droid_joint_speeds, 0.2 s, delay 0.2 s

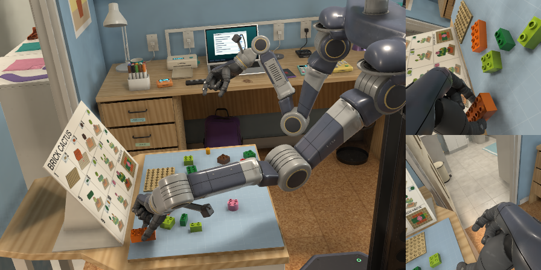R joints 5 27 20 125 19 -103 44, 488 -244 1039, 42 62 -67, 76 -64 -11, 36, tips 15 12 125, 15 82 125, 6 44 74, -10 40 66, -22 39 60. L joints 15 60 15 35 32 -81 -121, 702 291 880, 51 5 -86, -9 100 0, 16, tips 15 -24 124, 15 -66 125, 6 -44 71, -10 -40 63, -21 -39 57. Torso joints 571. Base. Camera 518 1197 1606, 1 -89 -45, -100 3 -8

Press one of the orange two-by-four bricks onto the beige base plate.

[-0.01, 0.00, -0.01, 0.00, -0.01, 0.00, 0.01, 0.62, 0.000, 0.000, 0.000, 0.000, 0.000, 0.000, 0.000, 0.000, 0.000, 0.000, 0.000, 0.000, 0.000, 0.000, 0.000, -0.47, -0.43, -0.02, 0.86, -0.34, 0.27, 1.01, 0.99, 0.000, 0.000, 0.000, 0.000, 0.000, 0.000, 0.000, 0.000, -0.009, 0.001, 0.001, -0.013, -0.003, 0.000, -0.008, 0.000, 0.000, 0.000, 0.00]
